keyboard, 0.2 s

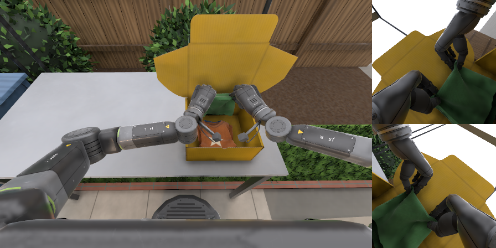R 196 437 446, -15 60 79, -48 -74 48, 2, tips 16 35 125, 23 52 126, 1 51 127, -13 47 122, -28 49 109. L 88 438 446, 13 60 79, -47 74 -49, 2, tips 16 -35 124, 22 -52 126, 3 -52 127, -13 -47 121, -28 -49 109. Base. Head 0 54. Camera 631, 0 82 57, 100 0 0

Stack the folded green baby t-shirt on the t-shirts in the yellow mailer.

R> f7 s9 k2 x2 L> f7 s9 k2 x2
